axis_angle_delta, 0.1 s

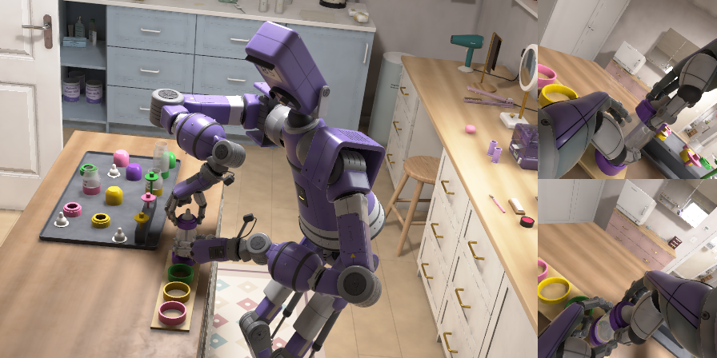R 407 -11 144, 0 1 -100, 92 -40 0, 47, tips 14 13 124, 24 73 125, 7 75 125, -10 43 56. L 403 -5 79, 16 -94 -31, -99 -17 0, 49, tips 15 -15 125, 24 -78 125, 6 -79 125, -11 -42 56. Base. Camera 1128 1507 1155, -48 -75 -46, -86 49 10

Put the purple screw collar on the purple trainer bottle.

right position: -0.2 -0.1 -0.1; rotation: -0.05 0.01 -1.00 14.5; gripper: 3.2; thumb: 0.3 2.3 -0.4; index: -0.2 -1.2 -0.3; middle: 0.0 -1.1 -0.3; ring: 0.0 0.0 0.0
left position: 0.0 0.0 0.0; rotation: -0.88 0.02 0.48 0.1; gripper: 3.4; thumb: 0.4 -3.7 -1.1; index: -0.2 1.9 -0.4; middle: 0.0 1.9 -0.6; ring: 0.0 -0.1 0.0
base: 0.0 0.0 0.0
